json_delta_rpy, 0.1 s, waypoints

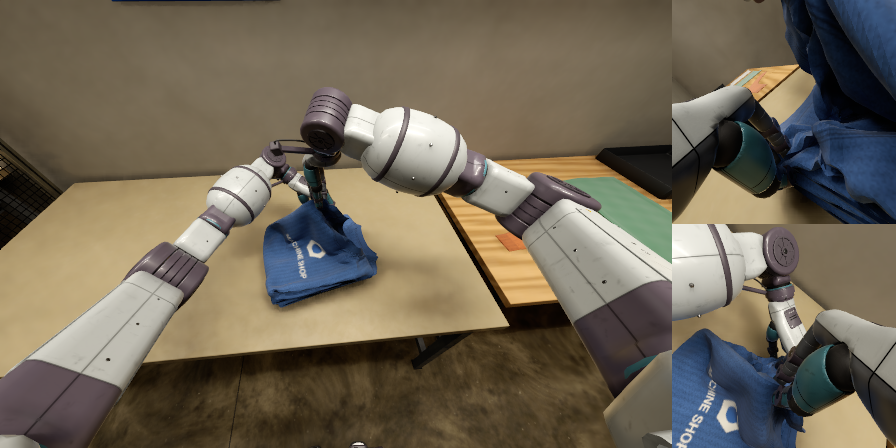R 648 3 255, -20 -2 -98, 97 12 -21, 0, tips 21 44 154, 30 63 155, 4 64 155. L 765 -5 77, -10 -27 -96, 34 90 -29, 8, tips 22 -42 153, 30 -69 156, 6 -71 155. Base. Head -5 48. Camera 177 -7 672, 67 -6 -74, -9 -100 0

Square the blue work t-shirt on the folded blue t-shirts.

{"right": {"position": {"x": -0.2, "y": 0.4, "z": 0.2}, "thumb": {"thumb_x": 4.3, "thumb_y": 38.3, "thumb_z": -16.6}, "index": {"index_x": -2.4, "index_y": -25.2, "index_z": -11.5}, "middle": {"middle_x": 2.7, "middle_y": -11.9, "middle_z": -6.5}}, "left": {"position": {"x": -0.1, "y": -0.4, "z": -1.4}, "rotation": {"roll": 0.1, "pitch": 0.0, "yaw": 0.0}, "grip": 0.00, "thumb": {"thumb_x": -0.4, "thumb_y": -6.7, "thumb_z": 0.1}, "index": {"index_x": 0.0, "index_y": 3.6, "index_z": -0.9}, "middle": {"middle_x": 0.0, "middle_y": 7.6, "middle_z": -0.5}}, "base": {"forward": -0.8, "left": 0.2, "turn_left": 0.0}, "head": {"pan": 0.6, "tilt": -0.2}}
